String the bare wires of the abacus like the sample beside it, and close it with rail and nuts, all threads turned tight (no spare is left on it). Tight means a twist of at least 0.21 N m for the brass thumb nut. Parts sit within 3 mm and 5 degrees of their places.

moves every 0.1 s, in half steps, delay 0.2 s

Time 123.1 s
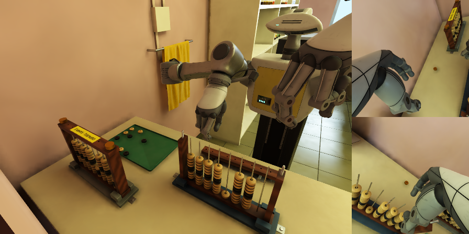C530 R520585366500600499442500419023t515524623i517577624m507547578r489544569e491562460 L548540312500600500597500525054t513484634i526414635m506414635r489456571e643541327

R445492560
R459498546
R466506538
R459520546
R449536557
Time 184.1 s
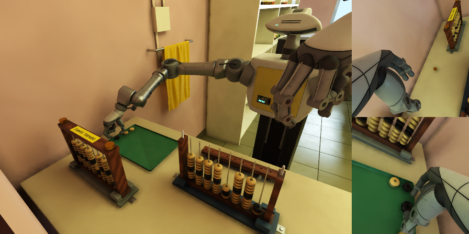C530 R411642449500600500417500444022t515524622i517577624m506547580r490543571e488577532 L547540312500600500597500525054t513484634i526414635m506414635r489456571e643541327

R502498502500490500500
Re495494491
hold
hold
hold
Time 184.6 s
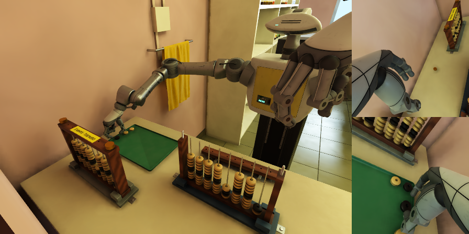C530 R411642450500600500422500437022t515524622i517577624m506547580r490543571e488576533 L547540313500600500597500525054t513484634i526414635m506414635r489456571e643541327

hold
hold
hold
R504498502
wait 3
R502516500t500504500i500496500
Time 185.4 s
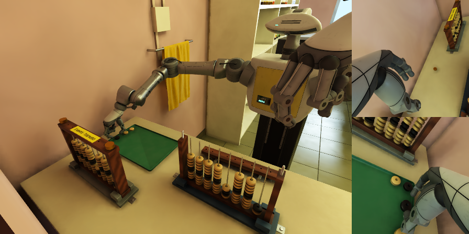C530 R411642450500600500422500437022t515524622i517577624m506547580r490543571e488576533 L547540313500600500597500525054t513484634i526414635m506414635r489456571e643541327

R502530502t501505500i501495500
R504526502t501505500i501495500
R504508500t501505500i501494500
R504502498t501505500i500495500
Rt501505500i500495500
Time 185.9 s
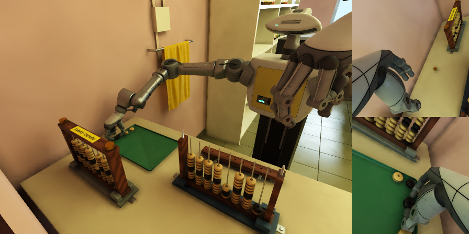C530 R411647450500600500422500437015t516529622i518573624m506547580r490543571e488578532 L547540313500600500597500525054t513484634i526414635m506414635r489456571e643541327

Rt500501499i500498499
Rt500504498i501496498m500500498r500500498
Rt500504498i501495498m501500496r500500497
R504498500t500505499r500500497
R504486500t500504499m500500497r500500497
R508470499t500504499m500500497r500500497
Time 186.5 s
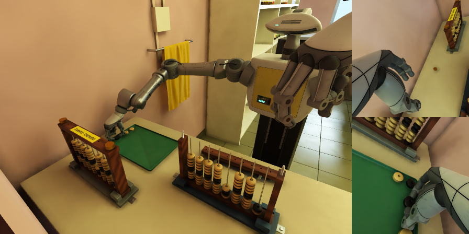C530 R411647450500600500422500437011t517531622i518570623m507547578r490544570e488578532 L547540312500600500597500525054t513484634i526414635m506414635r489456571e643541327

R522450484500498500500t500504499i500497499m500500497r500500497
R542440468500496500500t500502500i500498500m500500497r500501497
R564438453t500502500m500500499
R577442444500496500500t500502500r500501500
R581444439500494500500t500503499m500500501
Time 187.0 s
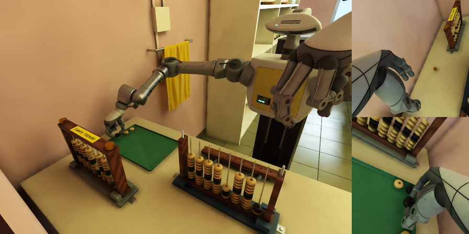C530 R416637446500600500423500436011t517531622i518570623m507547572r490544564e488573534 L547540313500600500597500525054t513484634i526414635m506414635r489456571e643541327

R581444437t500504499i501496499
R581444437500496498500t500504499m500500499r500500499e491486473
R583446437500496498500t500505499i501495498e490482467
R583444437500494500500t500505499m500501498r500501498
R583444437500494500500t500505499
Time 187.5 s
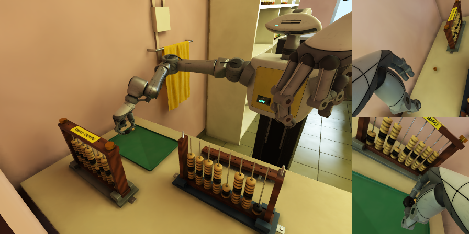C530 R436623430500600500426500433011t517531622i518570624m507547572r490545564e488569531 L547540312501600500597500525054t513484634i526414635m506414635r489456571e643541327

R581444437t500505499m500500498
R581444437500496498500t500505499m500500499r500500499
R583444437500494498500
R583446437
R581446437500496500500
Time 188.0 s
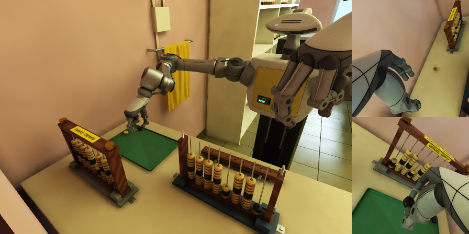C530 R457610414500600500428500430011t517531622i518569623m507548570r489546562e485566520 L547540312500600500597500525054t513484634i526414635m506414635r489456571e643541327

R581444437500494500500e492480427
R581444439e494478423
R583446439500496500500e499474421
R583448437500496500500e501478416
R583450437500494500500e506478412
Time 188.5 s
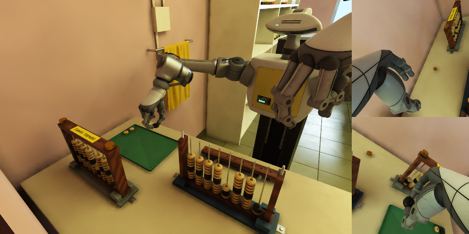C530 R476597399500600500431500428011t517531622i518569623m507548570r490546562e483562506 L547540312500600500597500525054t513484634i526414635m506414635r489456571e643541327

R583454437500494498500
R581460439
R570470447500496500500t500504499i500496499
R557480458t500505499
R546490469t500504499
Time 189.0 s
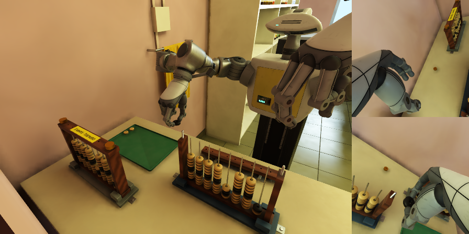C530 R497586382501600500434500425011t517531622i518569623m507548570r490546562e485556485 L547540312500600500597500525054t513484634i526414635m506414635r489456571e643541327

R541496470498498500500t500503499i501497499m500500501r500500501
R553500462498496500500t500503499m500500502r500499502
R568502449500496500500t500503499m500499503e524494430
R581504439500496500500t500503500i500497499r500499502e533492415
R590504433500496500500e540496410
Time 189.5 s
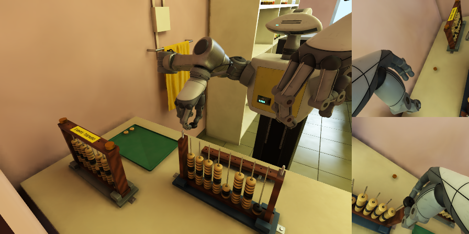C530 R510583372500600500436500423011t517531622i518570624m507548571r490545563e488555471 L547540312500600500597500525054t513484634i526414635m506414635r489456571e643541327

R592506432500496500500e546500407
R590506431498494500500e550500411
R590506431e556498414
R590506433498496500500
R585506437498496500500t500504499
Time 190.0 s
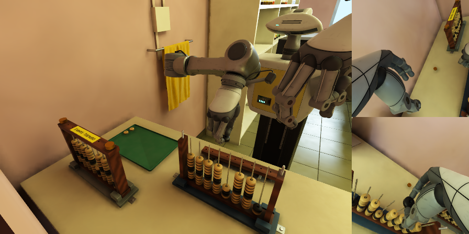C530 R534585353500600501439501421011t516531623i518570624m507547573r490544565e502552444 L548540312500600500597500525054t513484634i526414635m506414635r489456571e643541327

R579506442498496500500t500504499i501496499
R561504456498496500500t500505498i501495498m500501499r500501499
R541500470t500506498m500501498r499501498
R519498488t500506498m500501498
R506498499t500504499i501496499m500500499r500500499
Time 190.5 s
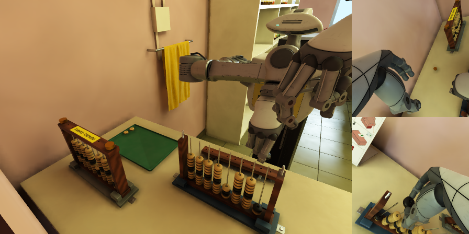C530 R552587338500600501441501419011t516531622i518570624m507547573r490545565e514552430 L548540312500600500597500525054t513484634i526414635m506414635r489456571e643541327

Rt499503499i500497499m500499501r500500501
Rt499503499
Rt499503500m500500502
Rt500504499r500499501
R498498504
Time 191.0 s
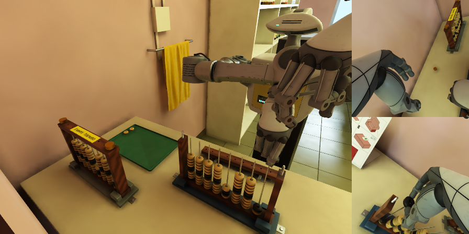C530 R555587336500600500442500419011t517531622i518570624m507547572r489545564e516552428 L548540312500600500597500525054t513484634i526414635m506414635r489456571e643541327

R497498506
hold
R500498504t500504500
Rt500503500
Rt500504499
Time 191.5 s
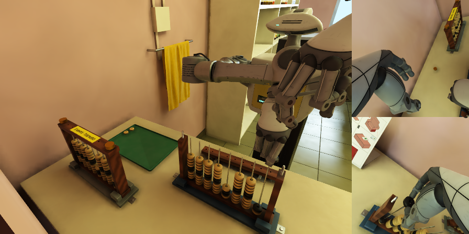C530 R555587337500600500442500419011t517531622i518570624m507548573r489544565e516552428 L548540312500600500597500525054t513484634i526414635m506414635r489456571e643541327

R498508504t500504499
R496522504t500504499
R495532506t500504499
R498532504t500504499
R500528504t499504499e498514498
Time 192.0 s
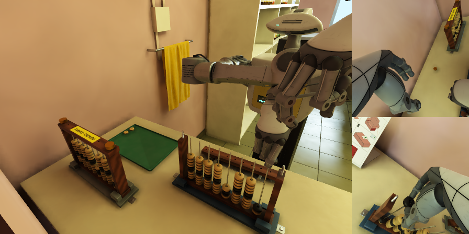C530 R554589337500600500442500419011t517531622i518570624m507548573r489544565e515554429 L548540312500600500597500525054t513484634i526414635m506414635r489456571e643541327

R502524504t499504499
R500516504t499504499
R500508504t499504499
Rt499504499
Rt499504499
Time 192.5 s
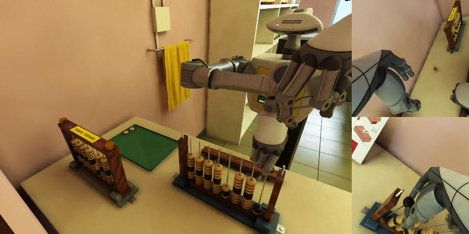C530 R554596337500600500442500419011t517531622i518570624m507548573r489544565e514557429 L548540312500600500597500525054t513484634i526414635m506414635r489456571e643541327

R500498502t499504499
Rt499502500i500498500
R500500502t500501500i500499500
Rt500499500i500501500
R500500504
R500500504t500499500i500501500
Rt500498500i500501500
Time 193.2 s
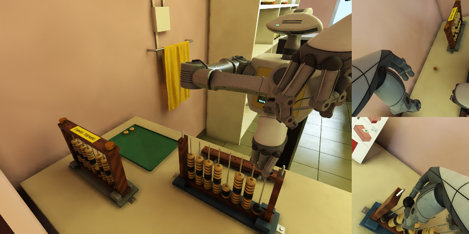C530 R554597337500600500442500419013t516530623i518571624m507548573r489544565e514558429 L548540312500600500597500525054t513484634i526414635m506414635r489456571e643541327

R500488504t500496500i500503500
R500466504m500500501r500500501
R490452521500502500500t500498500m500499504r500499503
R472452549500504500500m500499505r500499505
R453466577500508500500m500500505
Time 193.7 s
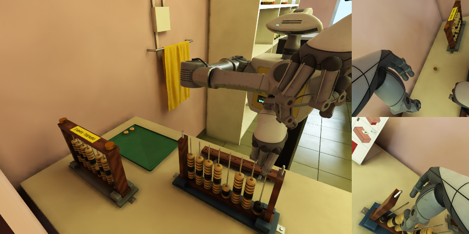C530 R553593337500600500442500419018t516527623i518574624m507548574r489544565e514557429 L548540312500600500597500525054t513484634i526414635m506414635r489456571e643541327

R442484592500510500500m500500503r500500503e442492568
R439496598502510500500e439498578
R439500598502510500500m500500501r500500501e440502584
R439500598502510500500
R437500598502510500500
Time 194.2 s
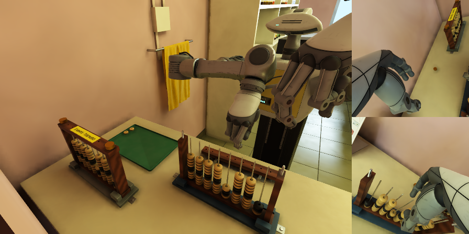C530 R541588357500600499436499423018t516527623i518574624m507547580r489543571e502553443 L547540312500600500597500525054t513484634i526414635m506414635r489456571e643541327

R435504597502512500500
R433508595502512500500
R429512593502510498500
R428518591502510498500e468512607
R428520589502512500500
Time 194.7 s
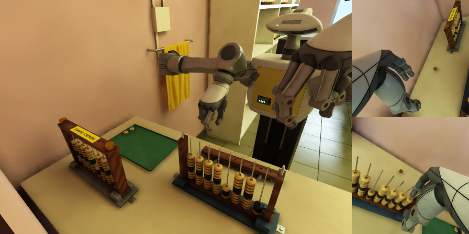C530 R522590383500600499428499430018t516527623i518574624m507547580r489543571e487556472 L548540312500600500597500525054t513484634i526414635m506414635r489456571e643541327

R426522586502512500500
R425526582502510500500
R423530578502510500500
R423534576502510500500
R422536572500510500500
